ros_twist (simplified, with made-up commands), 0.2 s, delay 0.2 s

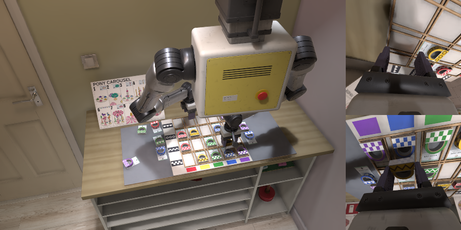R 140 -57 84, 0 1 -100, -13 99 1, 50. L 388 114 84, 0 0 -100, -98 -20 0, 60. Base. Camera -792 287 1183, 73 -5 -68, -11 -99 -5

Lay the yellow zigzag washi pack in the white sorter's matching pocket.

right_twist: {linear: {x: 0.052, y: 0.158, z: -0.015}, angular: {x: -0.01, y: 0.01, z: -0.04}}
right_gripper: {position: 0.049}
left_twist: {linear: {x: -0.002, y: 0.215, z: -0.017}, angular: {x: 0.01, y: 0.00, z: 1.71}}
left_gripper: {position: 0.060}
cmd_vel: {linear: {x: 0.000, y: 0.000}, angular: {z: 0.00}}
